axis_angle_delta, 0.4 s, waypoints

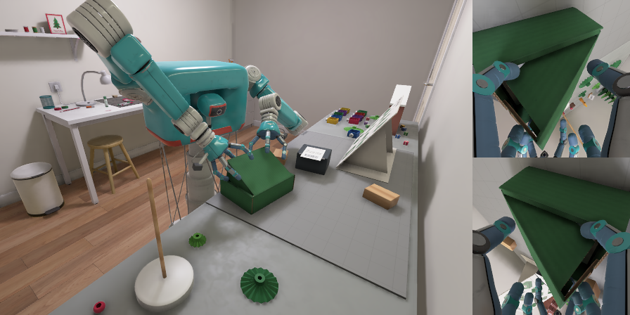R 410 -118 113, 46 52 -72, -77 64 -4, 99, tips 0 -56 123, 49 0 124, 0 56 123, -57 0 123. L 409 25 115, 46 -51 -72, 77 64 4, 100, tips 0 56 123, 51 0 123, 0 -57 123, -57 0 123. Base. Camera 901 -561 464, -67 60 -43, 66 75 2

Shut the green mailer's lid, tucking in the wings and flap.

right position: 0.4 0.4 -0.9; rotation: -0.72 0.66 -0.23 5.0; gripper: 9.8; index: 3.1 0.0 -0.7; middle: 0.0 -0.2 0.1; ring: 0.0 0.0 0.0
left position: 0.3 -0.2 -0.7; rotation: 0.76 0.63 0.13 5.3; gripper: 10.0; thumb: 0.0 0.1 0.0; index: 2.1 0.0 -0.3; middle: 0.0 0.1 0.0; ring: 0.0 0.0 0.0
base: 0.0 0.0 0.0
